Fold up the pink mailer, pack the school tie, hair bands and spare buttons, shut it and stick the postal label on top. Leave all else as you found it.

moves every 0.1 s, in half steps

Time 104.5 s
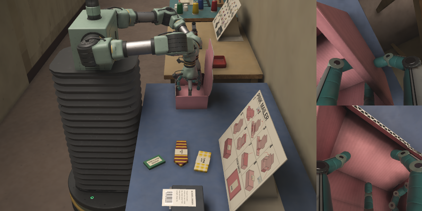C533 R530729642500600501499499600092t500450648i548527648m451526648e509638582 L538738677500600500503500600005t500518631i506496632m494496633e505660736

R466430512499462499500i494497499m507498499e492442509 Li496503498m504503497
R466458515499456499500e493460513 Lt500500501i497502498
R466470515499454499500 Lm503502498
R465480516499452499500
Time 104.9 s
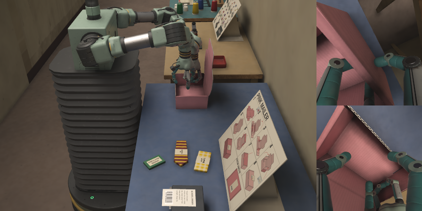C533 R525720644501600500475500597082t500451647i543524647m457524647e508629583 L538738677500600500503500600006t500519632i506496632m494496633e505660736

R465484516499452499500
R465488516499452499500
R466490515497454497500
R466490515497454497500 Li497502499
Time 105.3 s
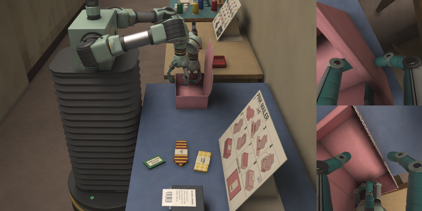C533 R520717647502600500450501587082t500451647i543524647m457524647e507626586 L538738677500600500503500600006t500519632i506496632m494496633e505660736

R466490515497454497500
R466492515499454499500
R466492515499454499500 Li498502499
R466492515499454499500
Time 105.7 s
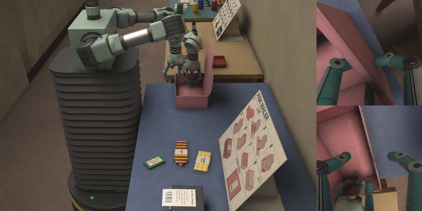C533 R514716650504600499429503570082t500451647i543524647m457524647e507624589 L538738677500600500503500600006t500519632i506497633m494496633e505660736

R468490516499452499500 Li498501499m503501499
R466490517499452499500
R466492517499454499500
R466492517499454499500 Lm502501498
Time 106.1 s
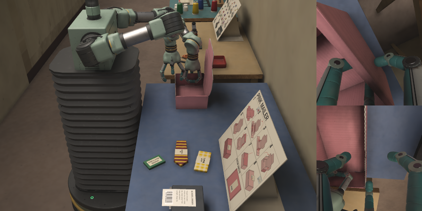C533 R509715653505600499412504548082t500451647i543524647m457524647e506621592 L538739677500600500503500600006t500519632i506496633m493496633e505660736

R469492520499454499500 Lt500500499i498501499
R471494524499452499500
R472496531497454497500
R476500544497456497500 Lt500499500i497502498m504502498
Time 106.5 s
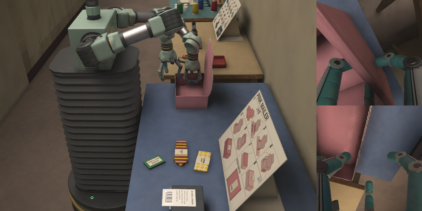C533 R504714657506600500403506522082t500451647i543524647m457524647e505620597 L538739677500600501503500600007t500519632i506496633m493496633e505660736

R484504562499460499500 Lt500498500m505503497
R501512585499470499500 Li496503498
R515518599 Lt500497499
R516514578
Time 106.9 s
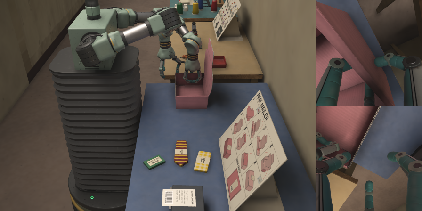C533 R504716670507600499400507503082t500451647i543524647m457524647e503623609 L538739677500600500503500600006t500519632i506497633m493497633e505660736

R510506544 Lt500498500m504502498
Lt500499500i497502498
R499498499 Lm503502498
Li498501499m503501498
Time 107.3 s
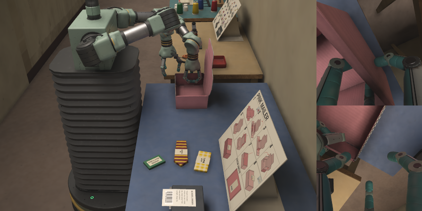C533 R505717676507600499400507503082t500451647i543524647m457524647e502625614 L538739677500600501503500600006t500519632i506497633m493497633e505660736

Lt500499500
Lm503501499
R497500500
R497512514 Lt500499500
R497526525 Li498501499
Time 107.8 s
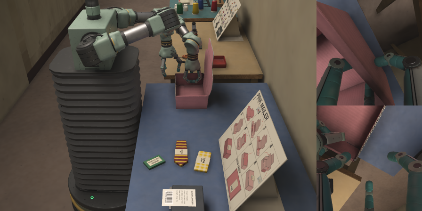C533 R505719677507600500400507503082t500451647i543524647m457524647e502626614 L538739677500600501503499600006t500519632i506497633m493497634e505660736

R497532525
R496530513
R494524500e507534501 Lm502501498
R493522496e510536493
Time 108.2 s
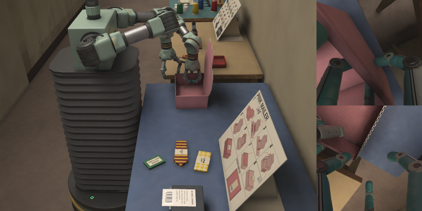C533 R505723679508600500400508503082t500451647i543524647m457524647e502630618 L538739677500600501503499600007t500519632i506497633m493497634e505660736

R491530494
R493534493t500501500
R494532494 Lt500499500
Rt500503501
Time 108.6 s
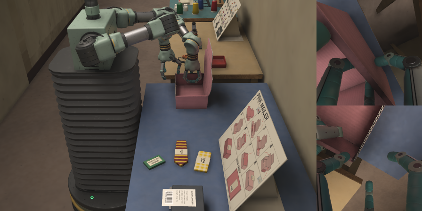C533 R505724679512599500401512503083t500449645i543524647m457524647e503632618 L538739677500600500503500600007t500520633i506497633m493497634e505661736

hold
hold
R498484490t500506502i496498500m504498500 Li499501499m502501499
R503448480499498510500 Lt500499500i499500500m501500500
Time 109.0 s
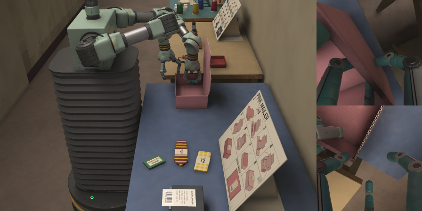C533 R505724679511599500401511503079t500451647i541523647m459524647e503632618 L538739677499600500503500600007t500520633i506497633m493497634e505661736

R519434452500500506500i496498499m504498499 L499496499t500501500i501500500m499500500
R536436423500500494500t500503499 Lt500503500i502499500m498499500
R547460398500500489500t500506499i492496499m508495499 Lt500504500i503498500m497498500
R554478390498500484500t500502497i498499498m502499498 Lt500504500i504498500m496498500
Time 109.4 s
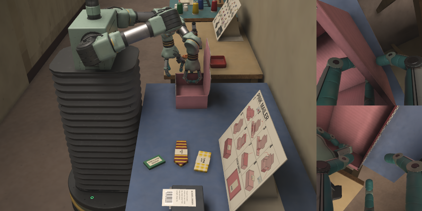C533 R511715667514599500401514503066t500458646i535520646m465520646e504623607 L538739677499600500503500600013t500523633i508495633m491495634e505660736

R558488389500500483500t500505499i493496498m507496498 Lt500510499i515491499m486492499
R560494390500500483500t500499500i502501500m498501500 L500490500t500512505i521488502m480488502
R561510395498500484500t500499500i503502500m498501500 L500452500t500519513i525486512m476486512
R560530405500500486500t500498499m497502500 L499406501t500517513i516491511m485491511
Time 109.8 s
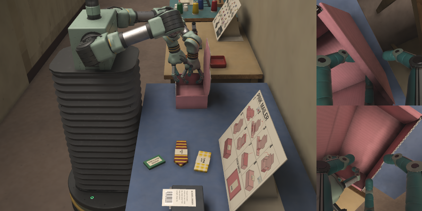C533 R522715649523597500403523503066t500459645i536521645m465520645e505620591 L538735677499600500503500600059t500541642i531482641m469482641e505659736

R554562427498500490500 L499374518t500509507i510494508m489493508
R548588451i500500499 L498368540t500500501m495497503
R534608474e520586500 L499382569t500497500i502499502m498498502
R521614487e517590511 L500396592
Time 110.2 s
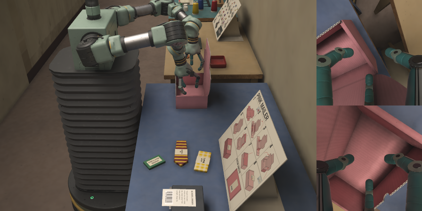C533 R530730641526597499403526503067t500458644i536521644m464521645e508629585 L538715685500600500503500600072t500544646i538478646m462478646e502647742

R508590494e511572514 L501410607m501500500
R501560496e507552510 L501414610497502500500
R499534499e503530506 L508420597489510494500
R497524497 L515428576480518489500
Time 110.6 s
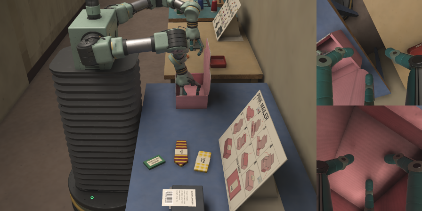C533 R531740640526596499404526503067t500458644i536520644m465520644e509638586 L539701702501600497506503600071t500544646i538478646m463478646e492638755

R497516497 L520442551472524483500
Ri500501501m499501501 L523454531467526482500
Rm499503501 L527464515466528481500
Ri500503502 L527472507466530481500
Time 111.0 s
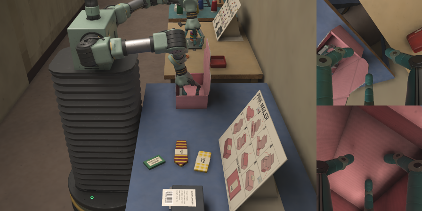C533 R531740640526597499403526503066t500458644i536519643m464519643e509639586 L543693708509597477522520595071t500544646i538478646m463478646e483639763

L527474501466530481500
Ri500504502m498504502 L525476500466530481500
L525478497466528481500
L525478497466528481500
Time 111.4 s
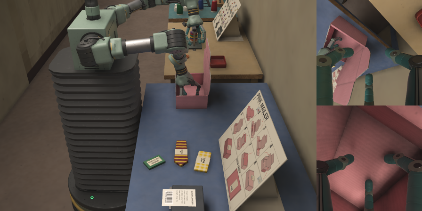C533 R531740640526597499403526503067t500458644i536520643m464520643e509639586 L548689707514589457541535584071t500544646i538478646m463478646e479643767

Ri501504503m498504503 L525480494463528481500
Rm498505503 L525480494463530481500
Ri501504503 L525480494463530481500
L525480494466530481500
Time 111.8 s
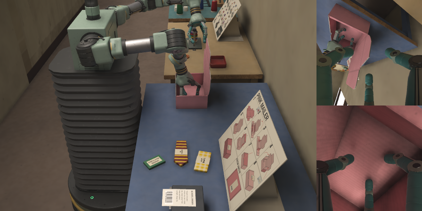C533 R531740640526597499403526503067t500458644i536520644m464520644e509638586 L552686706514576437559545567071t500544646i538478646m463478646e478647768

Ri501505502 L527480493466528481500
Rm497505502 L527480493466528481500
L527480493464528479500
Rm497505502 L525480494466528481500
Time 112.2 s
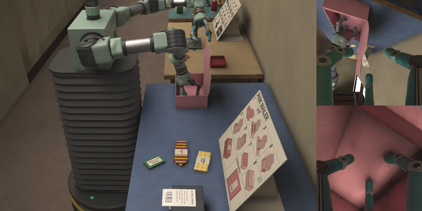C533 R531740640526597499403526503067t500458644i536521644m464520644e509638586 L557682705510561421573549547071t500544646i538478646m463478646e482652765

L517486494474520486500
Ri502505502m497505502
hold
R497516497500500497500m496505502
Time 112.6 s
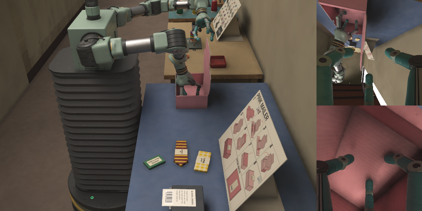C533 R531740640526597499403526503067t500458644i536521644m464521644e509638586 L558681704507553415579550537071t500544646i538478646m463478646e485654762

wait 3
Rm496506502
hold
Rm495506502 L499498496
Ri503505502
hold
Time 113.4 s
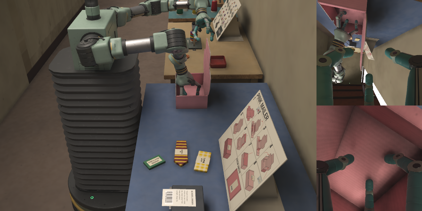C533 R531740640526597499404526503067t500458644i536521644m464521644e509638586 L558681704507553416579549537071t500544646i538478646m463478646e485654762

hold
L502504458501500501500e515498487
L503510417
Rm494506502 L501512378500500503500
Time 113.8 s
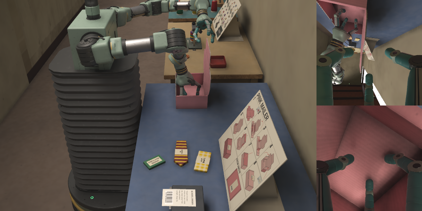C533 R531740640526597499404526503067t500458644i536521644m464521644e509638586 L559682696506553416578550537071t500544646i538478646m463478646e486654761

L499510370
L496506370
L494504377500502497500
L495500414501506490500
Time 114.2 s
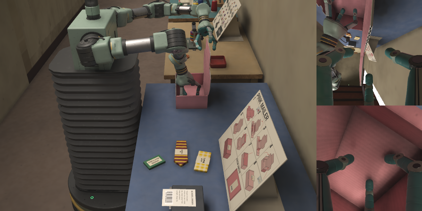C533 R531740640526597499404526503067t500458644i536521644m464521644e509638587 L558684675506553416578550537071t500544646i538478646m463478646e491656756

Rm494505501 L498496453503512480500
Ri504505501 L498492487501516473500
Rm494505501 L499492499501518470500
Rm494505502 L499494501502520469500
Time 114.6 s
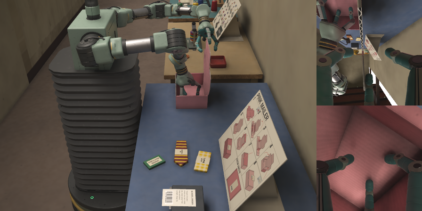C533 R531740640526597499404526503068t500458644i536521644m464521644e509638587 L558683672506553416588537530071t500544646i538478646m463478646e492657754

Ri504505502 L499494499502520469500
Rm493505502 L496494499502522466500
L491494497502524463500
L487492499502526460500
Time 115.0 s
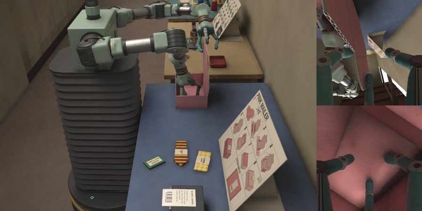C533 R531740640526597499404526503068t500458644i536521644m464521644e509638587 L558682672506553416597518518071t500544646i538478646m462478646e492657754

Ri505504503m493505503 L486494497502526458500
L486496497504524459500
L484500496502524460500
L484502496504524462500
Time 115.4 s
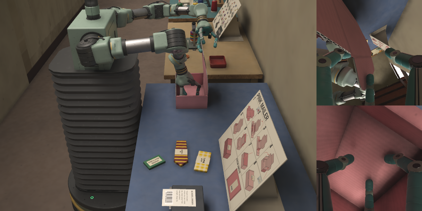C533 R531740640526596499404526503067t500458644i536521644m464521644e509638587 L555681672506553416600495504073t500544646i537475646m460480646e491658756

L486506495504524462500
Rm492506502 L486510495502522463500i501505500
Ri506505502 L489514494502522463500m504497500
L489520494502522466500i501506500
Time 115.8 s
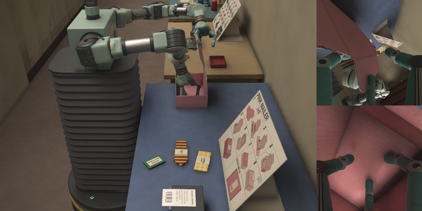C533 R531740640526596499404526503067t500458644i536521644m464521644e509638587 L553682671506553415597475491073t500544646i535474646m458481646e490659757

L489522494502520466500i502506500m507497500
L489530494502518469500i503506500m507496500
L489540494503516472500i505506500
L490548496i506507500m507495500
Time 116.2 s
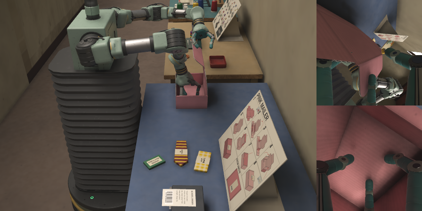C533 R531740640526596499404526503067t500458644i536521644m464521644e509638587 L550686671506552415590461482071t500544646i533475645m457484646e488662758

Rm491506502 L494554497503502494500
L499554499501494507500i508507501m510492500
Ri507506502 L501552499502490513500i508507500m512492500
Rm491507502 L501538499500492511500i507505500m513493499
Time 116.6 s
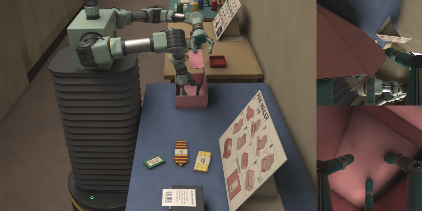C533 R531740640526596499404526503067t500458644i536521644m464521644e509638587 L550693671506552415592464484074t500544646i538481646m457480646e487665758

Lm515493499
Lm516493499
L503504506
L505490535i503501501m515496499
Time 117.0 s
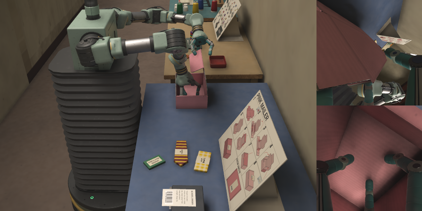C533 R531740640526596499404526503067t500458644i536521644m464521644e509638587 L550694671506552415593466485074t500544646i540481646m460474646e487666758

L508474572i502501501m515498498
Rm490507502 L512466605m514500498
Ri508505502 L513468619i497497500m512500498
Rm490506502 L517476623i496496500m508503499
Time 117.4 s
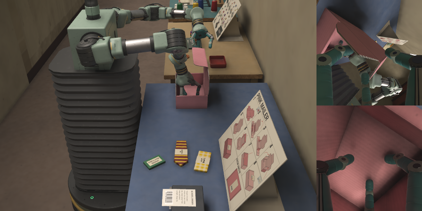C533 R531740640526597499404526503068t500458644i536521644m464521644e509638587 L552690688506553415593465485069t500544646i541480647m473472645e483663762

L515480616m496504501
L511486580m490504502
Ri508505502 L505492541m489503501
hold
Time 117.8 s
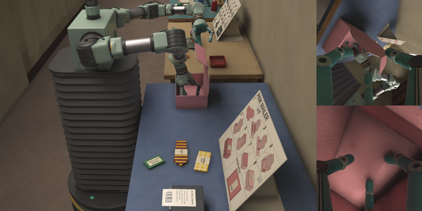C533 R531740640526597499404526503068t500458644i536521644m464521644e509638586 L554688701506552415593465485071t500544646i538478647m464478646e481660765

hold
Rm489506502
hold
L492510503500492506500t500508500i507496500m492496500
Ri509505502 L479528510500482514500t500512500i510494500m489494500
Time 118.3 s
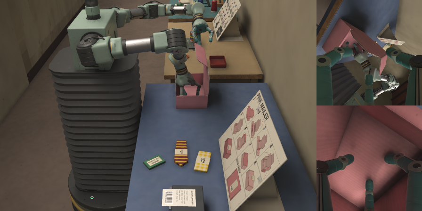C533 R531740640526597499404526503068t500458644i536521644m464521644e509638586 L553689701507553415593467487080t500548646i541476647m459476646e481660765

L465548519500470523500e449510535
L458556520502464527500m495497500
L459564505502464527500
Rm488506502 L466570478500468525500
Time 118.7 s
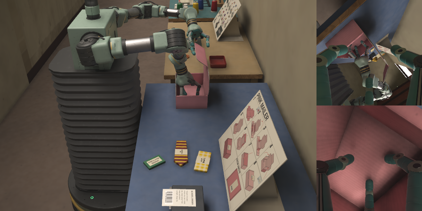C533 R531740640526596499404526503067t500458644i536521644m464521644e509638586 L547699704516555418598481506095t500555646i548472647m452472646e471662771

L478572442500476520500
L493564410500484511500
L486548411
L461528445
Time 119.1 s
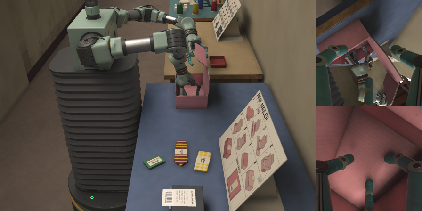C533 R531740640526597499404526503067t500458644i536521644m464521644e509638586 L545709691519556419598488514095t500556646i548472647m452472646e471666770

L433510480
Ri510505502 L419498491
Rm488506501 L421492475
L427490454
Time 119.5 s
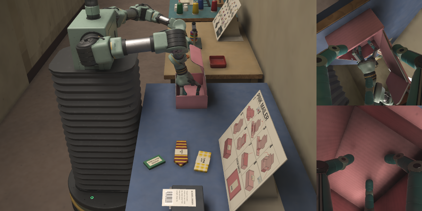C533 R531740640526597499404526503068t500458644i536521644m464521644e509638586 L533710689520556420598487515097t500559646i548472647m452472646e464665774

L440488436t500497501
Rm488506502 L457490421
Rm489506502 L479492415t500495501
L502498412e558512467
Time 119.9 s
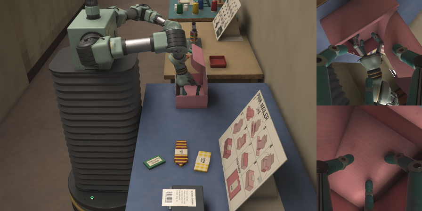C533 R531740640526597499404526503069t500458644i537521644m462521644e509638587 L526709677520556420598488515097t500558647i548472647m452472646e465665774

Rm490506502 L522508421t500495500
L537520433t500496500
L548528451
Rm491506502 L553532471
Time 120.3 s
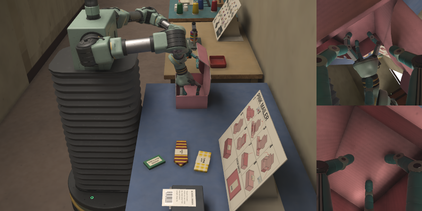C533 R531740640526597499404526503069t500458644i537521644m462521644e509638587 L532712667519556419598487515093t500552647i548472647m452472646e475668767

L549526484t500502500
Rm492506502 L541514492
L528504497t500504499
Lt500505499
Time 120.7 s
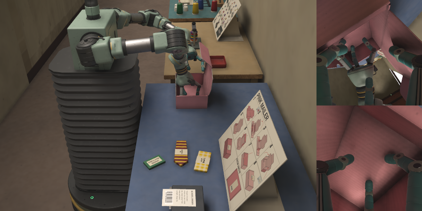C533 R531740640526597499404526503069t500458644i537521644m462521644e509638587 L539715665519556419598487514093t500552646i548472647m452472646e479671763

Rm493506503
Lt500506500
hold
Lt500506500
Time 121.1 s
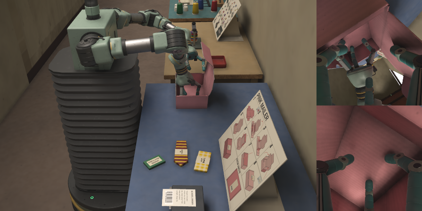C533 R531740641526596500404526503069t500458644i537521644m463521645e509638586 L539715665519556419598487515094t500554646i548472647m452472646e480672763

Ri509506502m493506502
Lt500506500
Rm494506502
hold
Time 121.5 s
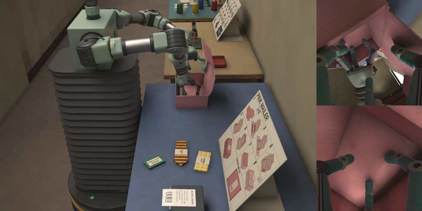C533 R531740641526596500404526503069t500458644i537521644m463521645e509638586 L539715665519556419598487515096t500556646i548472647m452472646e480671763

Ri508506502
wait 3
Rm495505502
hold
hold
Ri507506503
L484494499
L456490502
L425484516t500504500
